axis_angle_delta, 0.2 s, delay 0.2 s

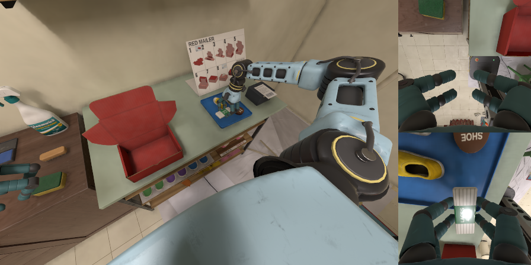R 452 -384 72, -2 16 -99, -99 -12 0, 33, tips 19 -24 130, 19 25 131, -19 25 131, -19 -24 131. L 367 303 245, 0 0 -100, -1 -100 0, 25, tips 19 20 110, 19 -20 109, -19 -20 109, -19 20 109. Base. Head -32 56. Camera 118 0 579, 47 -32 -82, -53 -85 3

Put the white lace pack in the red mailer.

right position: -0.1 1.3 3.7; rotation: 0.04 0.38 0.92 1.0; gripper: 1.8; thumb: 0.0 1.8 -0.6; index: 0.0 -3.0 -1.2; middle: 0.0 -2.9 -1.2; ring: 0.0 2.8 -1.2
left position: 0.0 0.0 0.0; gripper: 2.5; index: 0.0 0.0 0.0; middle: 0.0 0.0 0.0; ring: 0.0 0.0 0.0
base: 0.0 0.0 0.0
